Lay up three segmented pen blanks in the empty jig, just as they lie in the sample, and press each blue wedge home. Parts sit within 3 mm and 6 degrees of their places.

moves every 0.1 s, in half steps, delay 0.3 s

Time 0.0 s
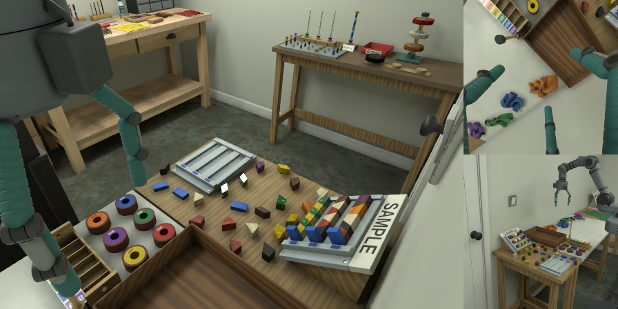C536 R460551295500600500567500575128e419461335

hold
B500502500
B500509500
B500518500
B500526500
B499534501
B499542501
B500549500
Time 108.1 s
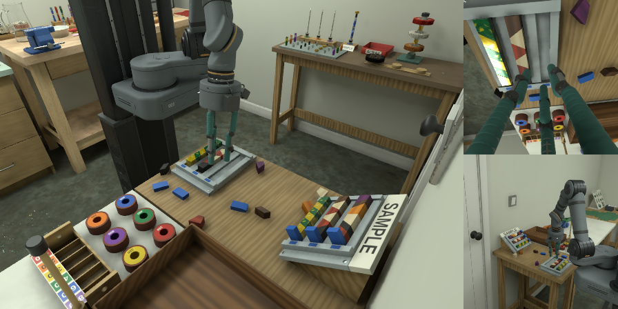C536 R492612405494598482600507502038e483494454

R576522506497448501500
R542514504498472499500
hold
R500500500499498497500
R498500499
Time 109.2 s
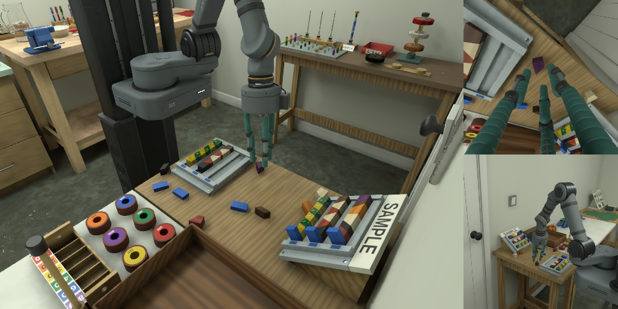C536 R519617407505598480578509562038e495498452

R499520502e505514496
R499508502e502508501
Re501500498
hold
hold
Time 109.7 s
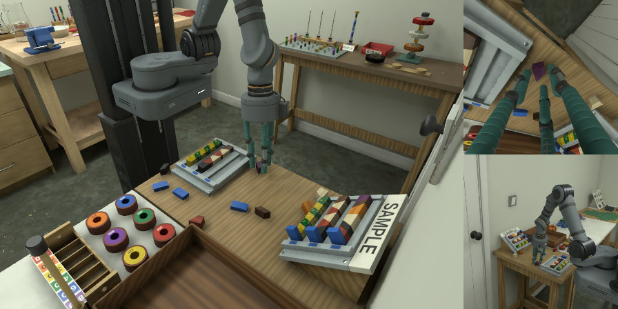C536 R519622407505598481578508561038e497501449

R500500500500500500485
hold
hold
hold
hold
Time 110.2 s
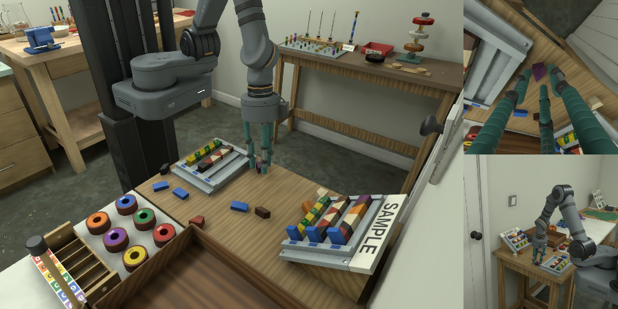C536 R519622407505598481579508561037e497501449

hold
R500498500500500500496
R500486500
R500472500
R499460502
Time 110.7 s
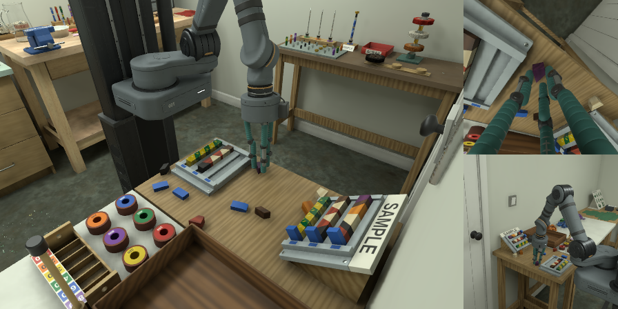C536 R519622407505598481579508561026e497501449

R498456503500502500500
R490466505502516501500
R479476511503534499500
R465484519503554499500
R455488524502568501500
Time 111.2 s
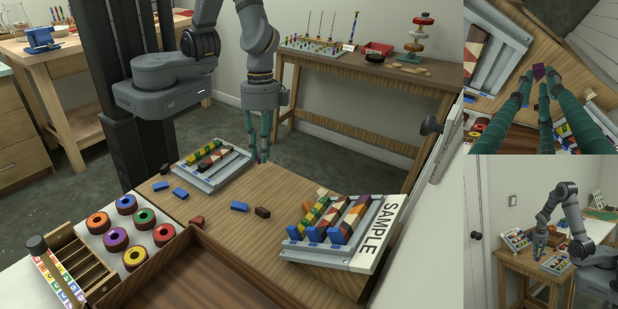C536 R518613407505598480580508560026e494497454

R453496528501574503500
R454504526498572503500
R462510521498560503500
R472512516498544503500
R486510508499522502500
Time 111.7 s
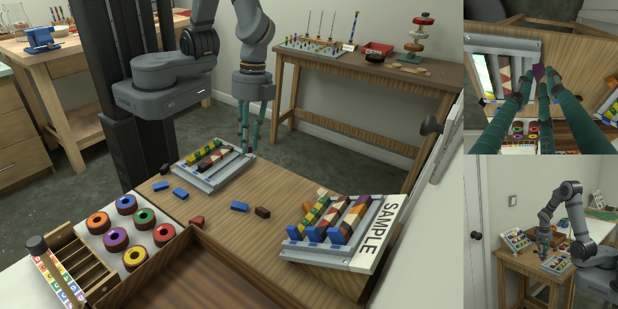C536 R508610413494598483599507507026e490495460

hold
R500500500500502500500
hold
hold
R502518501
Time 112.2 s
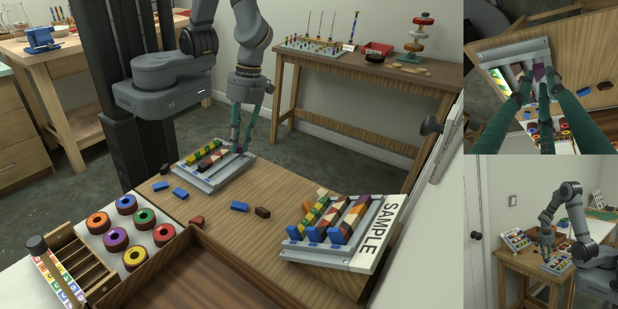C536 R503612416488598484598509480026e490496461

R502532501501498498500
R502532501
R502524501
R502514504
R502506504
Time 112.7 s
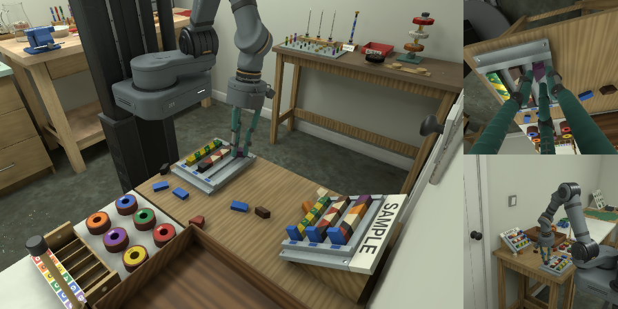C536 R503617416488598485598509480026e492497459

hold
R502500501
hold
hold
R502500501500500500512
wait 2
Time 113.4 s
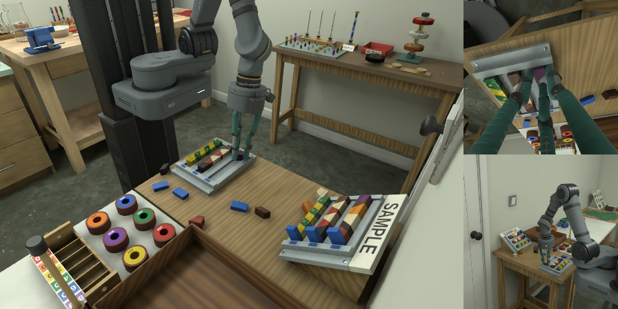C536 R503619417488598485598508480026e493499457

hold
hold
hold
R500496500
R500488500
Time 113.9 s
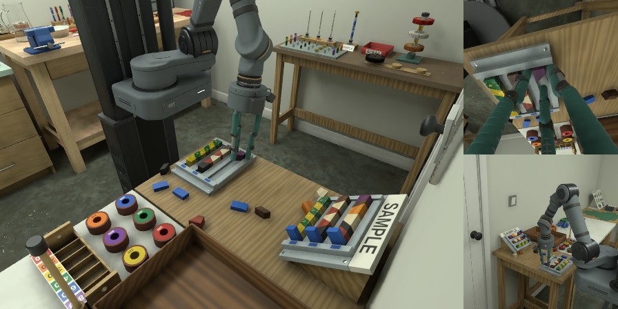C536 R504619417488598484598509480038e493499457

R500478500
R498474499
R501476487501504498500
R507482462502510497500
R513490431504518493500
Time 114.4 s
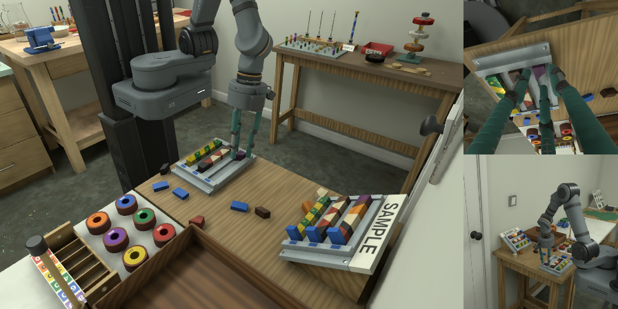C536 R504617417488598484598508480038e492497459

R519496402506528490500
R521500387507532488500
R522504382505532487500e509536400
R521510380505532487500e506544396
R522514382507532488500e507554392
